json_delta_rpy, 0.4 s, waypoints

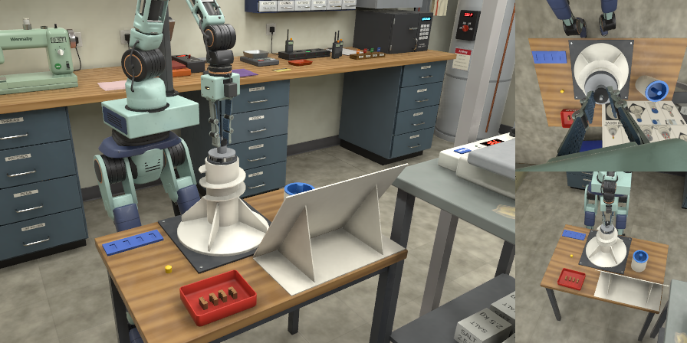R 418 39 310, 0 0 -100, -13 99 0, 28. Base. Camera 1421 -655 737, -71 58 -40, 63 77 1

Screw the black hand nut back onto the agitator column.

{"arm": {"position": {"x": -0.4, "y": -0.3, "z": 0.0}, "rotation": {"roll": 0.1, "pitch": 0.0, "yaw": 0.1}, "grip": 0.00}, "base": {"forward": -0.2, "left": 0.0, "turn_left": 0.0}}
